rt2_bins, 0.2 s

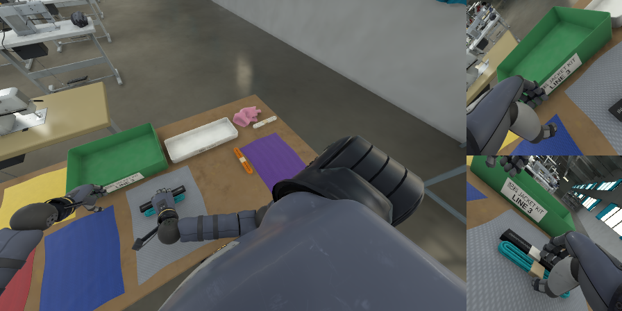R 452 54 27, 34 -3 -94, 93 -9 34, 40, tips 15 19 124, 21 74 125, 4 74 125, -12 75 122, -27 77 109. L 576 223 102, 0 0 -100, -94 34 0, 44, tips 15 -18 124, 21 -77 126, 4 -76 125, -13 -77 122, -27 -79 109. Base. Head -40 56. Camera 105 -45 700, 43 -36 -83, -64 -77 0

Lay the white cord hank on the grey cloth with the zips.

0 127 124 141 128 131 126 144 128 128 128 128 129 128 128 129 128 128 129 128 128 129 128 128 128 128 128 128 128 137 128 128 128 128 128 128 128 128 128 128 128 128 128 128 128 128 128 128 128 128
